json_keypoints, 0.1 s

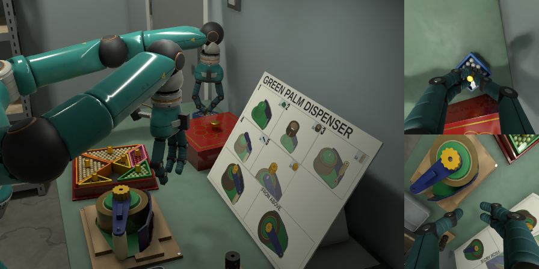R 540 -181 132, -1 -1 -100, 46 89 -1, 30, tips 0 -24 145, 12 23 147, -12 23 147. L 672 368 50, -8 0 -100, 99 -13 -8, 3, tips 0 12 146, 12 -8 147, -12 -8 147. Base. Camera 535 -1021 603, 8 90 -42, 100 -9 -1
{"right": {"points": [541.1, -180.3, 252.3, 528.7, -203.4, 132.6, 551.8, -158.8, 132.1], "thumb": [0.0, -24.2, 145.5], "index": [11.5, 23.0, 146.8], "middle": [-11.5, 23.2, 146.6]}, "left": {"points": [681.6, 367.6, 170.0, 683.7, 366.6, 49.4, 661.0, 369.5, 51.2], "thumb": [0.0, 11.6, 145.6], "index": [11.5, -8.4, 147.0], "middle": [-11.5, -8.4, 146.6]}, "base": [0.0, 0.0, 0.000]}

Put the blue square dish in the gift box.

{"right": {"points": [541.1, -180.3, 252.4, 528.6, -203.6, 132.7, 551.8, -158.6, 132.2], "thumb": [0.0, -25.0, 145.4], "index": [11.5, 23.4, 147.0]}, "left": {"points": [681.6, 367.3, 170.4, 682.3, 366.6, 50.0, 662.5, 369.1, 51.6], "thumb": [0.0, 5.6, 143.1], "index": [11.5, -3.4, 145.1], "middle": [-11.5, -4.1, 145.2]}}
